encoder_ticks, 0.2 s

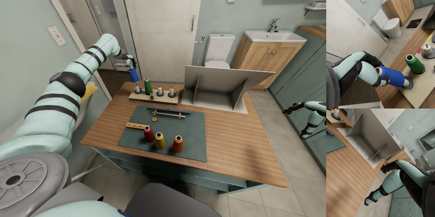R joints 102 95 -92 123 -121 60 -146, 488 -292 233, 0 0 -100, 99 15 0, 81, tips 13 -10 103, 18 89 104, 3 90 105. L joints 76 62 -47 44 103 -73 13, 678 467 214, -1 -1 -100, -100 4 0, 30, tips 13 -17 104, 17 -59 105, 4 -60 105. Torso joints 235. Base. Camera 143 30 558, 61 27 -75, 36 -93 -5
3203,3131,1006,3449,674,2735,383,81,13,-10,103,18,89,104,3,90,105,2912,2759,1516,2548,3216,1212,2195,30,13,-17,104,17,-59,105,4,-60,105,235,0,0,2048

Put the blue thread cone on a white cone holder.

3203,3131,1006,3449,675,2734,383,81,13,-10,103,18,89,104,3,90,105,2902,2758,1514,2555,3204,1231,2193,15,14,-30,102,17,-50,103,4,-54,103,235,0,0,2048
